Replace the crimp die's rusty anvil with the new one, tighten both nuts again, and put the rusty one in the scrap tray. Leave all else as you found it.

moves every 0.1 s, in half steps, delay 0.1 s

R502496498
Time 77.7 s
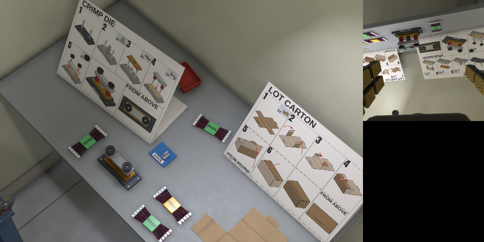C559 R402880425571542556441494580132e397765347

R508498501505504508500
R516500507514512521500
R527502512524520534500
R537502519531528544490
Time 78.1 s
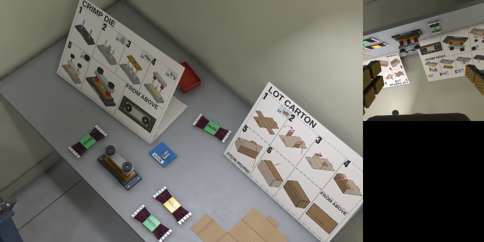C559 R404881426570545555446483583132e399765346

R541504521533532549500
R539502521532534551484
R539504519533536549500
R539502521531538548490
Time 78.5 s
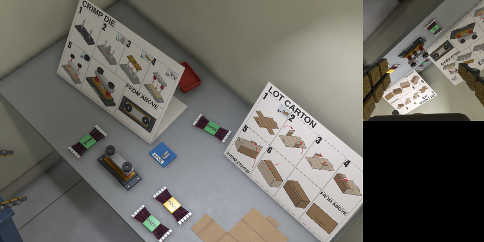C559 R412882431565556551479449583113e408764343

R539504521529540548500
R539502521529542546486
R539504521529544544500
R539502521527546544487
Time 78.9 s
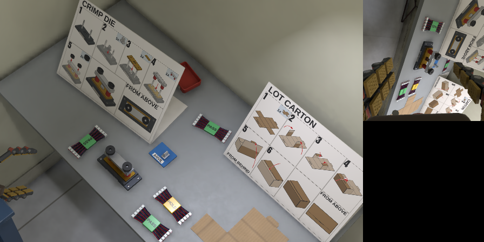C559 R420884436558567546523432570098e414764339

R539504521525548544500
R539502521525548542487
R541504519523550542500
R541502521521552540486
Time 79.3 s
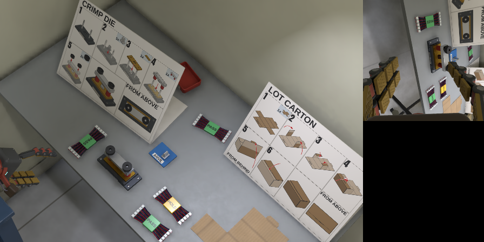C559 R428885441551576540564435541082e417764338

R541502521519554540500
R539502521519554538486
R539502521519556536500
R539502519517556535487
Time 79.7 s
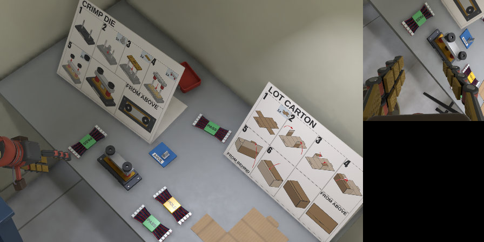C559 R436887446542585533589455502064e419764340

R539502521515558535500
R539504521514558533487
R541504521510560531500
R541502521510562531493
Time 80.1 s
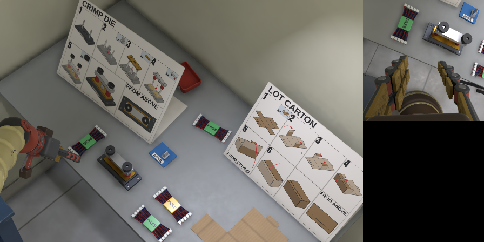C559 R444888451533591526589479460048e421765346

R539502521508562529500
R539502521506562527500
R541502521504564526500
R541502521504564524500
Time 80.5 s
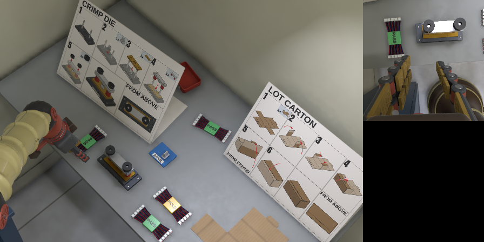C559 R452889455523596517564498423044e425765355

R541502521502564522500
R539504521500566522500
R539502521498566522500
R539502521497566520500
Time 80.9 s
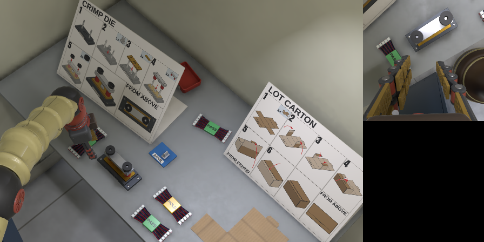C559 R460890461513599509521506402044e430768365

R539502519497564518500
R537504519495560516500
R529502514495550512500
R521500510495536508500
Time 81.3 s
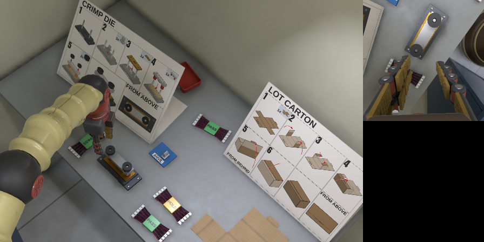C559 R468892465502600502476502403044e437771375

R514498505498522504500
hold
hold
hold
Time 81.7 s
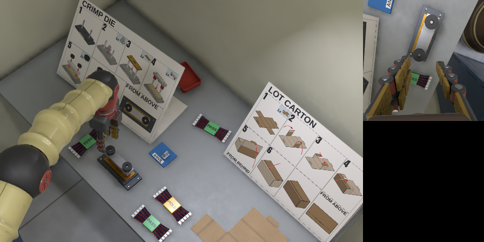C559 R470892466500600500463500407044e440773379

hold
hold
R500496496
R500494496
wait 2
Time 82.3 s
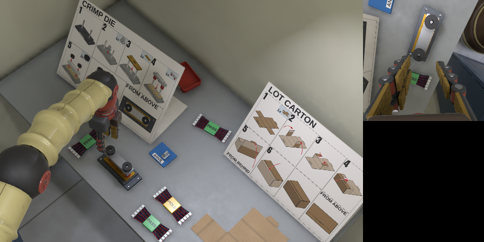C559 R470892466500600500463500407044e440772378

hold
R502508498
R506520500
R508538503
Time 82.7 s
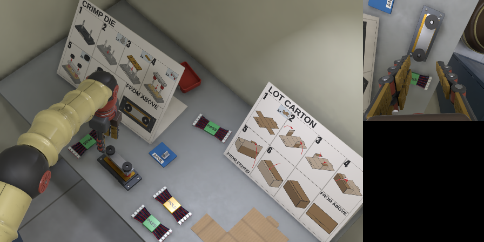C559 R471893466500600500463500407044e440773379

R510546507500502500500
R508548505
R506540504
R504532500
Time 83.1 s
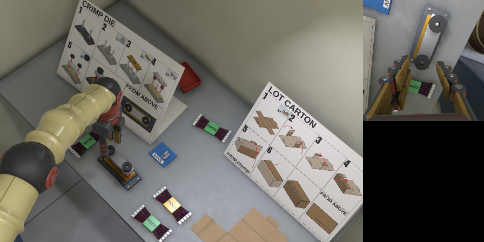C559 R472903468500600499462499407044e442778383

R502524498502500500471
R500516496
R500510498
R500504498
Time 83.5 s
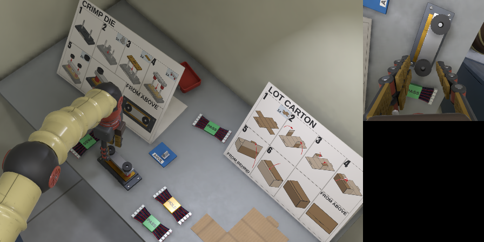C559 R472908468499600500462500407044e443781385

hold
Re506486525
Re506486525
Re505492520
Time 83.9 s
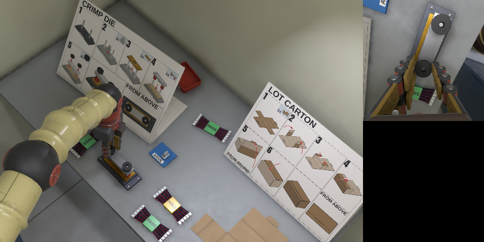C559 R472909468500600500462500407027e443780386

hold
hold
hold
hold
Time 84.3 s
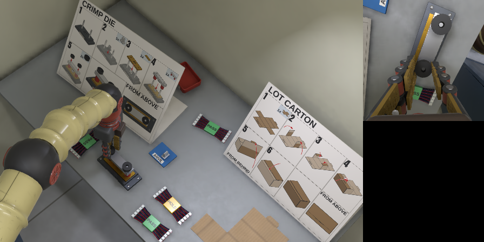C559 R472909468500600500462500407026e444780386

hold
R500494496
Re503496516
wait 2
R500494496500454500500
R500494496500408500500
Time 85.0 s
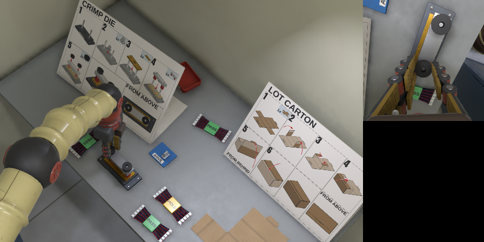C559 R472909468500600500462500407026e444779387

R500494496500386500500
R500494496500384500500
R500494496500384500500
R500494496500384500500
